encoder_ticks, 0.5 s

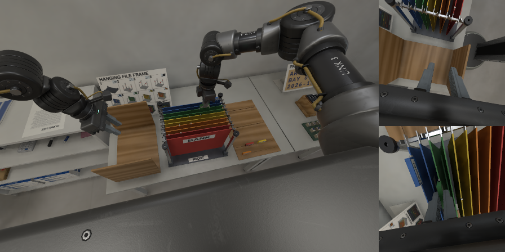R joints 92 21 -113 88 -68 3 68, 553 -186 295, 0 0 -100, -100 2 0, 8. L joints 109 41 -125 122 -44 6 -103, 448 198 376, -1 -34 -94, -100 2 0, 31. Torso joints 937. Base. Head -12 59. Camera 117 -14 859, 50 -11 -86, -21 -98 0
3097,2286,764,3051,1273,2077,2826,8,3292,2513,620,3432,1548,2116,873,31,937,0,0,2048,1911,2721

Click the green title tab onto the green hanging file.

3094,2284,765,3044,1273,2077,2822,0,3292,2511,620,3429,1548,2118,872,31,937,0,0,2048,1911,2721
